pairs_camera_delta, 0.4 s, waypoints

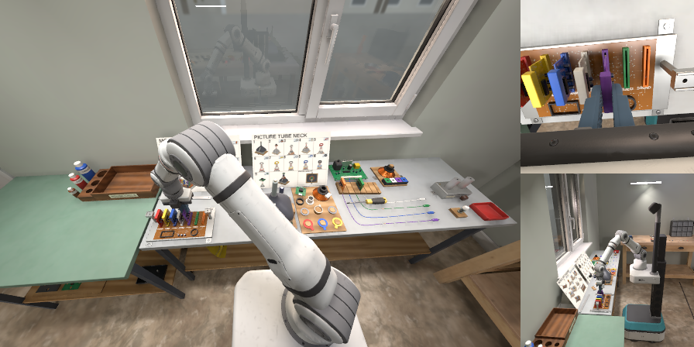R -336 161 772, 0 69 72, 100 -5 5, 11. Base. Camera 771, 0 -69 -72

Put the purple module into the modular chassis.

position x=+0 y=+5 z=+7 rotation rx=+0.5 ry=+0.0 rz=-0.1 grip=-11
